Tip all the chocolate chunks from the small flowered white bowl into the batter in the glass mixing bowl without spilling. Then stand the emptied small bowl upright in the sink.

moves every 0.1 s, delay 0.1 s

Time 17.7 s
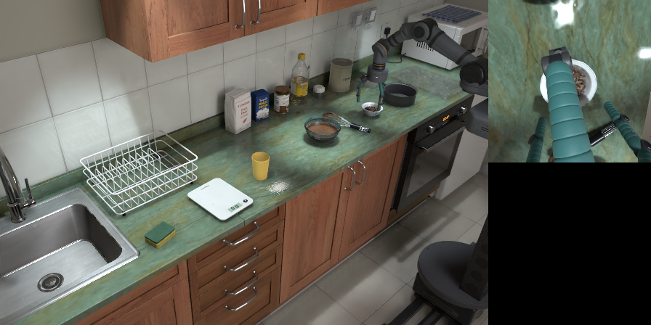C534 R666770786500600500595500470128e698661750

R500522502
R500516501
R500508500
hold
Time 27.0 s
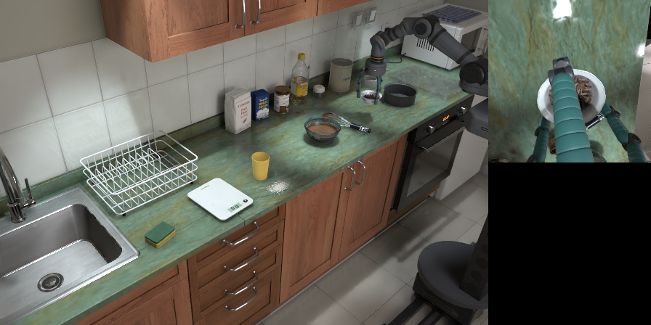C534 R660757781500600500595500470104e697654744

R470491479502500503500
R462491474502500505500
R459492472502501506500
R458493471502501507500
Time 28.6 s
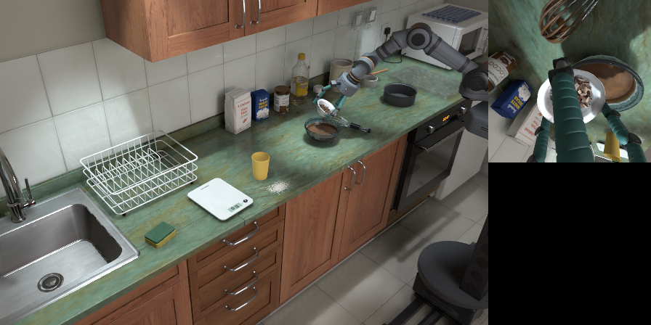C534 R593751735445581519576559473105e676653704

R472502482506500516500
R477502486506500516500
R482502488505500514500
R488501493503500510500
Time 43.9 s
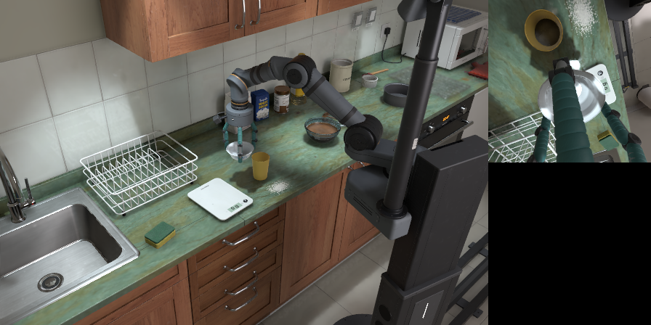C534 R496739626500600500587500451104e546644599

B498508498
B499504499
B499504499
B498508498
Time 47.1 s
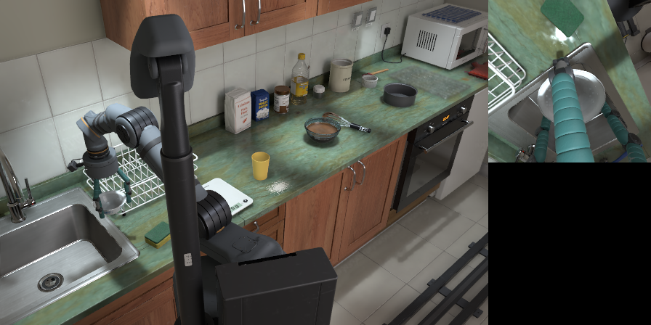C534 R389739544500600500574500433104e429645506

B480537492
B483532494
B486527495
B489522495
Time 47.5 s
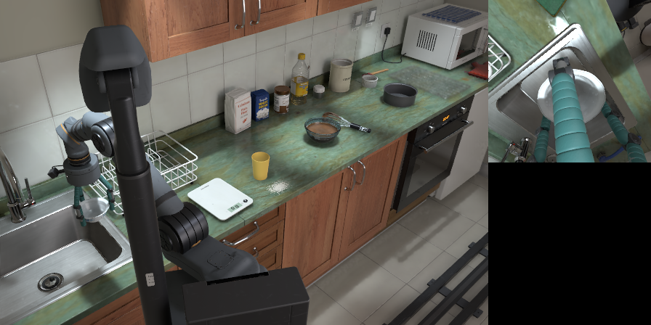C534 R378739535500600500573500431104e419645497

B491517496
B494510498
B497506499
hold
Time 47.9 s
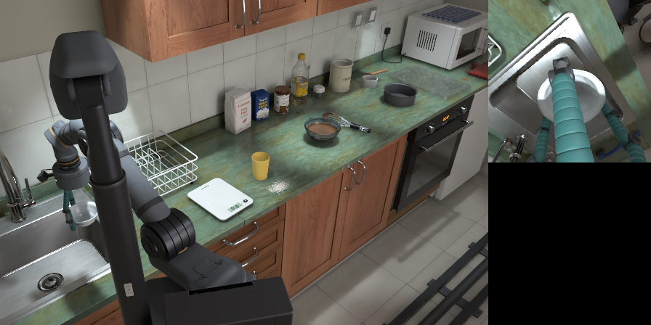C534 R374739532500600500572500431104e415645494

hold
hold
hold
hold
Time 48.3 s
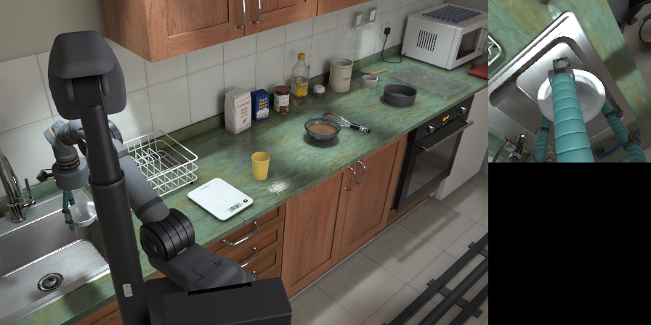C534 R374739532500600500572500431104e415645494

hold
hold
R500500500
R500504500e500505500
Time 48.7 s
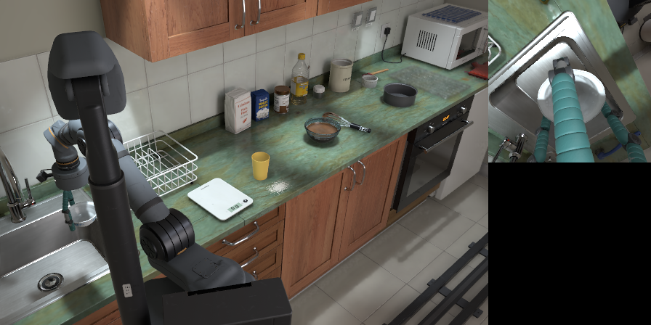C534 R374739532500600500572500431104e415645494

R500512500e500513500
R500521500e500520500
R500526500e500523500
R500527500e499523501
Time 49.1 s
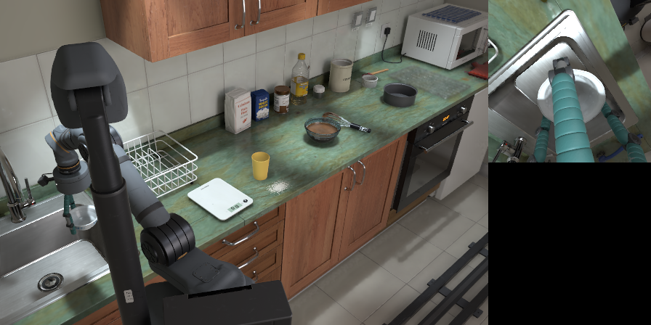C534 R374746532500600500572500431104e415652494

R500522500e500520500
R500518500e500519500
R500514500e501518499
R500507500e502512499
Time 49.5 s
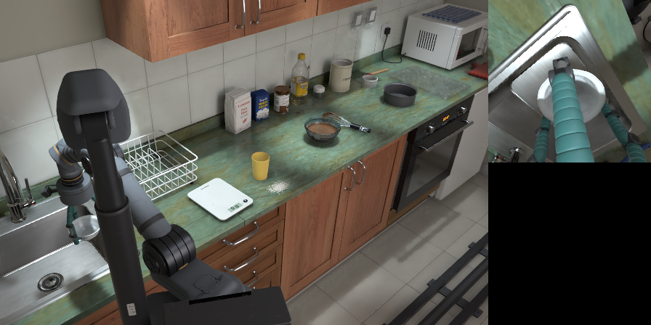C534 R374756532500600500572500431104e415661494

hold
hold
hold
hold
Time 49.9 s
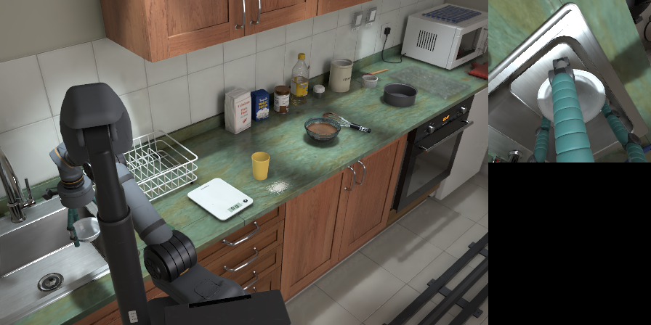C534 R374756532500600500572500431104e415662494

R496508499
R490516499
R483529499500501500500
R479540499500503500500
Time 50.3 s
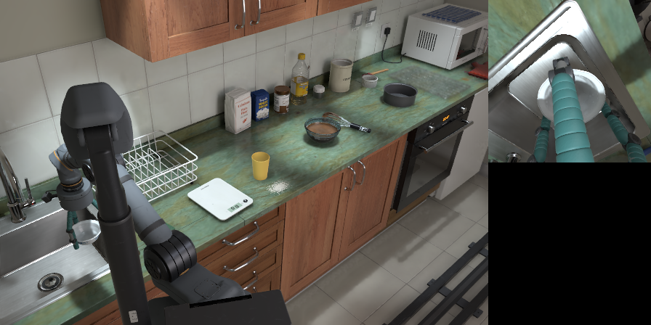C534 R371761532500600500572499430104e411668495

R481548498501503501500
R485551499501503501500
R490551499
R494553500
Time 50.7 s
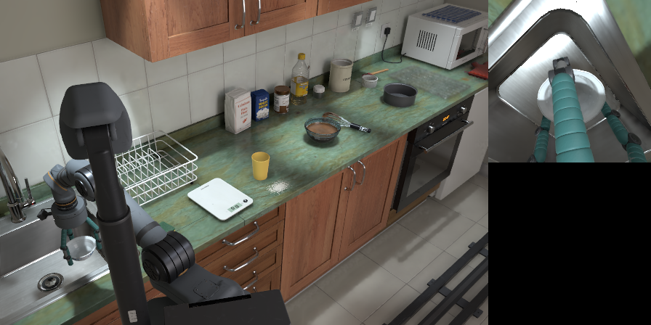C534 R364782531501600499568499427104e404684497

R496554501
R497553501
R498547501
R499541500
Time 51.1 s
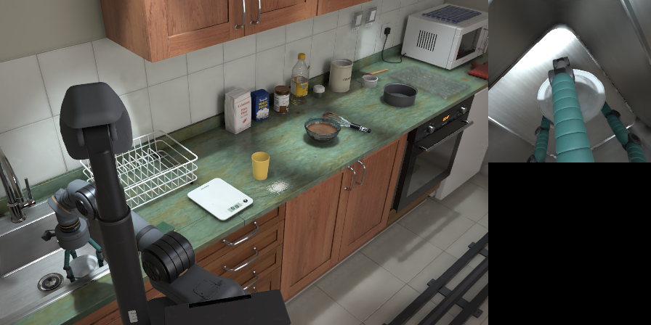C534 R363805531501600499568499427104e401702499

R499531501
R499522501
R499515501
R500511501
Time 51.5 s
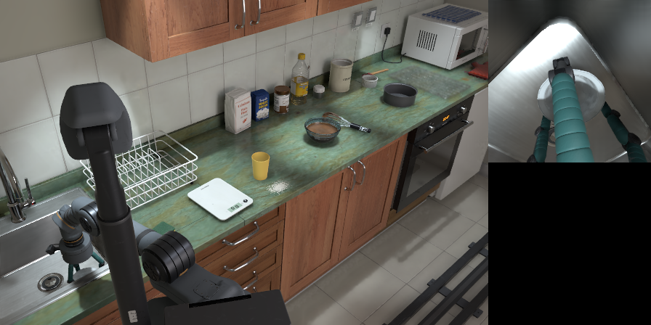C534 R363817531501600500568499427104e402714499

R500507501
R500505500
R501505500500500500500
hold
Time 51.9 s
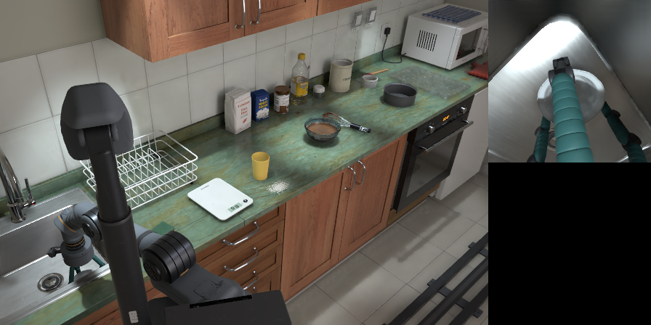C534 R363819531500600500568500427104e402716499

hold
R501505500500500500524
hold
hold
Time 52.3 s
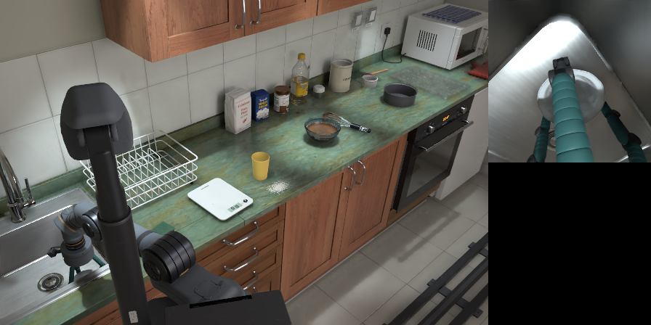C534 R363820531500600499568500427107e402716499

hold
hold
hold
R499499500
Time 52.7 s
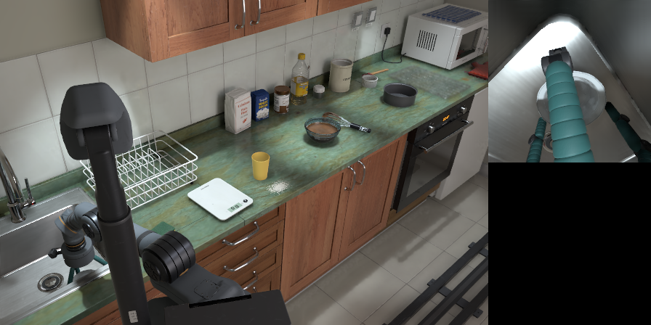C534 R363820531500600500568500427128e402716499

R500491500
R500481499
R500466500
R501456500
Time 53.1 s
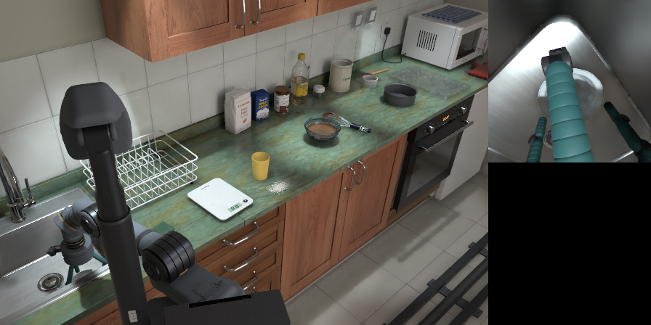C534 R363815531499600500569500427128e401706499

R502449500
R502447498
R502446498
R502446497
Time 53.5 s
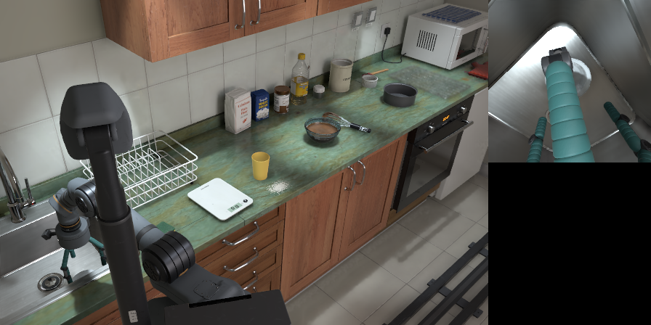C534 R363793531499600500568501427128e403686498

R504448496
R506453494
R506466494
R504479495
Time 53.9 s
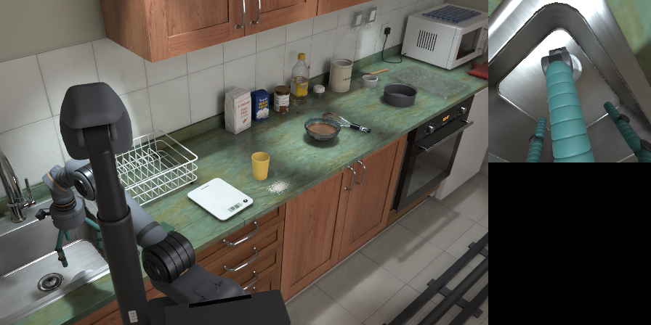C534 R364772529499600500568501427128e407672494

R502491497
R501497499
hold
hold
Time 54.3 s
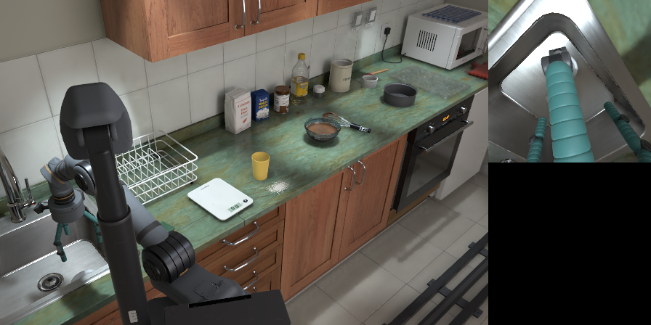C534 R365768528499600500569500427128e408670493

hold
hold
hold
hold
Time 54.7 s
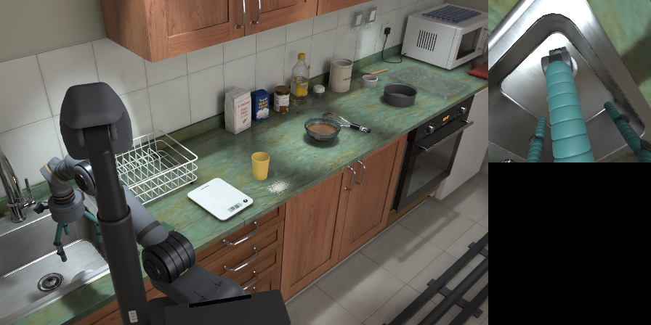C534 R365768528500600500569500427128e408670494

hold
hold
hold
hold
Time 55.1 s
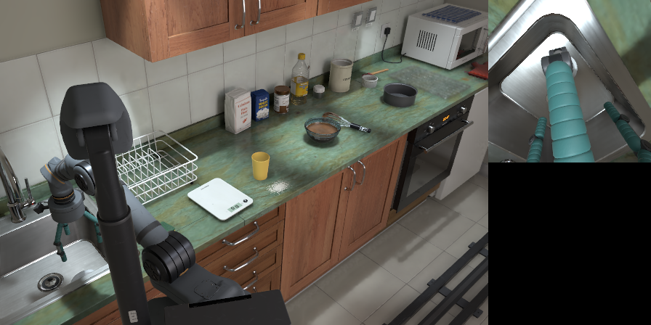C534 R365768528500600500569500427128e408670494

hold
hold
hold
hold
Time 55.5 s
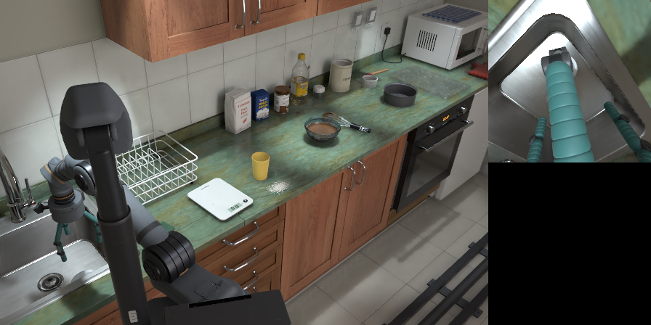C534 R365768528500600500569500427128e408670494

hold
hold
hold
hold
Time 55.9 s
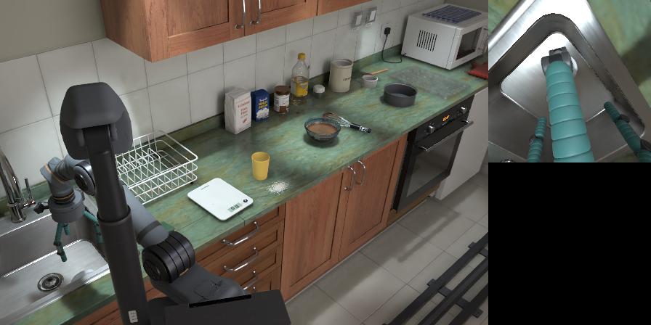C534 R365768528500600500569500427128e408670494

done
